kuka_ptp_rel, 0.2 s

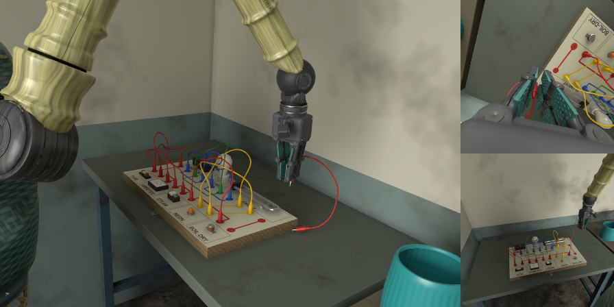R joints 158 9 -35 120 12 -34 -32, 537 -537 207, 5 -1 -100, 23 97 0, 11. Torso joints 574. Base. Camera -362 -818 566, 85 42 -33, 46 -89 5

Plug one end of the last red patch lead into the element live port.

PTP_REL {A1 -0.66, A2 0.19, A3 3.80, A4 6.04, A5 5.14, A6 12.79, A7 3.79}
GRIP(0.0)
